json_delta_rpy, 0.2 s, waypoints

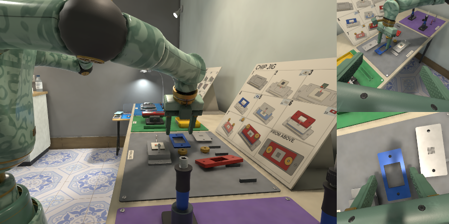R 581 -245 43, 13 41 -90, 96 -29 0, 63. L 399 -8 280, 38 -78 -50, -93 -31 -21, 110. Camera 266 -801 220, 44 88 -18, 90 -44 2

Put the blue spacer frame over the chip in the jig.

{"right": {"position": {"x": 0.7, "y": 0.1, "z": -0.6}, "rotation": {"roll": 0.0, "pitch": 0.1, "yaw": 0.0}}, "left": {"position": {"x": 0.1, "y": 0.1, "z": -0.1}}}
